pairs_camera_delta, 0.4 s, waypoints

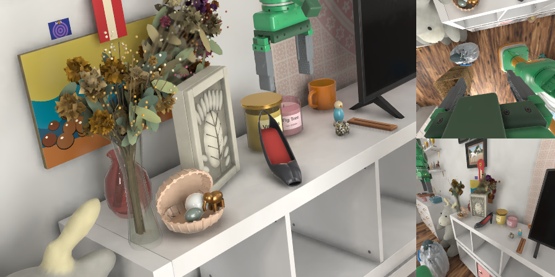R 142 -115 1254, 13 92 36, 73 -33 59, 94. Camera 736, -13 -92 -36

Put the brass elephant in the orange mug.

position x=-6 y=+10 z=+13 rotation rx=+1.0 ry=+4.4 rz=+2.1 grip=-40
